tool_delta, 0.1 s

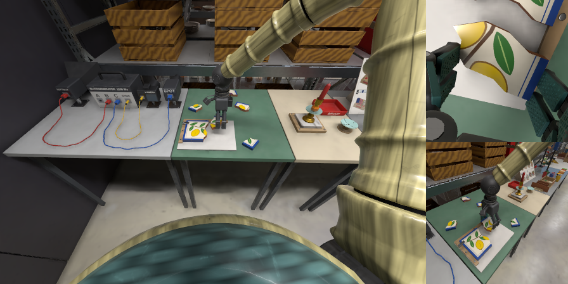R 40 508 607, 1 100 0, 5 0 100, 86. Camera 576, 0 74 67, 100 0 0

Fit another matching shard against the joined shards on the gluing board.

R520498512500501497486
